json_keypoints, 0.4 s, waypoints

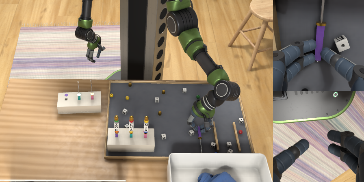R 73 -198 548, 0 -1 -100, 100 0 0, 27, tips 0 -23 145, 12 22 147, -12 22 147. L 345 649 845, 0 0 -100, 61 -79 0, 6, tips 0 12 145, 12 -11 146, -12 -11 147. Base. Camera 1283 1043 2102, -54 -42 -73, -63 78 2
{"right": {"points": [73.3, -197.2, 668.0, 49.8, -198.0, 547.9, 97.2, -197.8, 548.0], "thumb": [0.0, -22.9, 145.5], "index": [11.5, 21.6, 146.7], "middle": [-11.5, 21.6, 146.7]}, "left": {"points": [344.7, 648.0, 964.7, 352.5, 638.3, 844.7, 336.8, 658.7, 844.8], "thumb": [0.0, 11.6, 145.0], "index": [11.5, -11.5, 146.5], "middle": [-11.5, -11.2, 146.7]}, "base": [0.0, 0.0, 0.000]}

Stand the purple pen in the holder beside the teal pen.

{"right": {"points": [73.1, -197.3, 668.0, 49.7, -198.1, 547.9, 97.0, -197.9, 548.0], "thumb": [0.0, -23.1, 145.6], "index": [11.5, 21.2, 147.1], "middle": [-11.5, 21.2, 147.1]}, "left": {"points": [343.0, 648.2, 965.1, 349.2, 640.9, 845.1, 336.4, 656.3, 845.2], "thumb": [0.0, 5.2, 142.1], "index": [11.5, -5.5, 144.9], "middle": [-11.5, -5.0, 144.8]}, "base": [-0.1, -0.2, 0.000]}
